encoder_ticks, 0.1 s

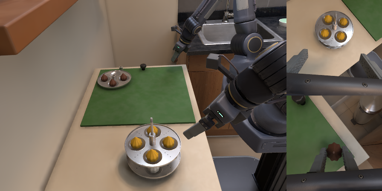R joints -13 9 -40 132 -69 14 68, 369 -384 84, 37 -24 -90, -54 -84 0, 32. L joints 20 -7 -12 102 17 66 -82, 381 369 284, 44 -36 -82, -64 -77 0, 110. Torso joints 534. Base. Camera 496 783 659, 5 -81 -58, -100 -2 -6
1899,2153,1591,3547,1263,2208,2820,32,2280,1963,1909,3203,2240,2800,1119,110,534,0,0,2048

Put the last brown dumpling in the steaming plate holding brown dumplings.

1910,2195,1648,3475,1385,2250,2756,31,2280,1964,1909,3203,2240,2800,1119,110,534,0,0,2048
